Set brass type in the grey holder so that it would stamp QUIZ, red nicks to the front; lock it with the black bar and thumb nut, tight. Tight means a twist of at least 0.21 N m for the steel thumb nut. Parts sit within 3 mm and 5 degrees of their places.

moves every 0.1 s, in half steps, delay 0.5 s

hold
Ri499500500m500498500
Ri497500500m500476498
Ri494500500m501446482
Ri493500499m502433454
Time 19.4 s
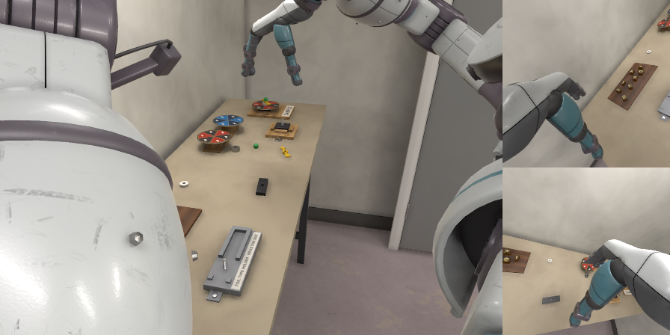C527 R511553473500600500423500564119t521486652i530630654m506630655e624534518 L447563338500600500577500437119t521514652i530370654m506370654e497577236

Rm502452448
Rm502479463
hold
Rm501498492
Ri499499500m500500494
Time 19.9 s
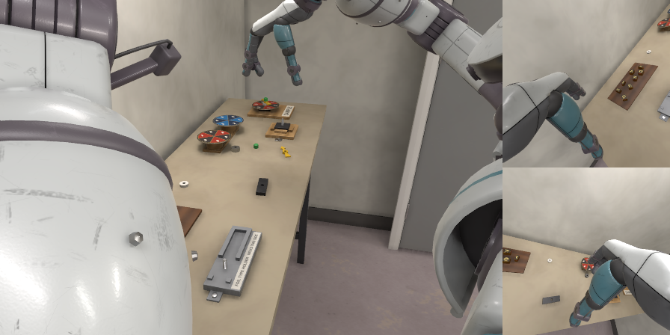C527 R511553473500600500423500564102t521486652i525629653m506589645e624534518 L447563338500600500577500437119t521514652i530370654m506370654e497577236

R493504490t500503501i499496500 L493500490
R482510474500504500500t500507501i500493500m500500498 L481498476
R462522450500506500500t500510501i500493499 L462498454
R447530429500508500500t500511501i500493499e421488474 L448496435
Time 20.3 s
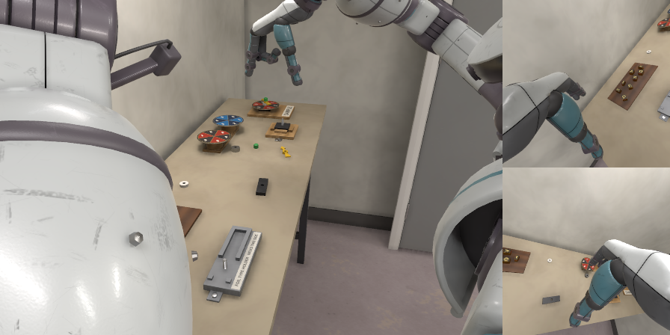C527 R511553473500600500423500564083t521486652i522625654m508555598e624534518 L447563338500600500577500437119t521514652i530370654m506370654e497577236

R436538414500508500500t500510500i500493499e403484463 L437498423
R434540408500510500500t500510500i500492500e399488458 L433498416
R434542408500510500500t500511500i500490500e395490451 L437498420
R434542410500510500500t500511500i500489500e394494445 L446498431
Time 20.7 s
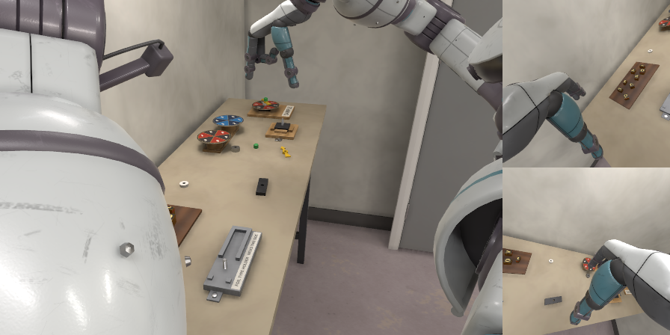C527 R509555470499600500424500565074t522491653i521617656m509555593e622533518 L445562336500600500577500437119t521514652i530370654m506370654e497579236

R434540408500510500500t500511500i500489500e396496440 L457502448
R435546407500510500500t500510500i500489500e398502436 L471508463
R434544408500510500500t500510500i501489500e403502431 L482506478
R434544410501510502500t500509500i501490500e410498428 L493502490
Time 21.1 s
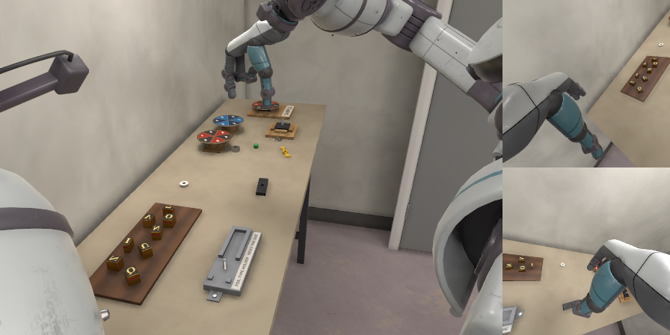C527 R496562453500600500429500570056t522504653i522607655m509554593e603531511 L432562320500600500577500437119t521514652i530370654m506370654e497586237

R434546410501510502500t500510500i501495500e420476418
R436548409500510500500t500501500i500499500e423480414
R436548409498510501500t500506499i501491499m500500499e423498414
R435552412498510501500t500501500i500498500m500500501e420520413
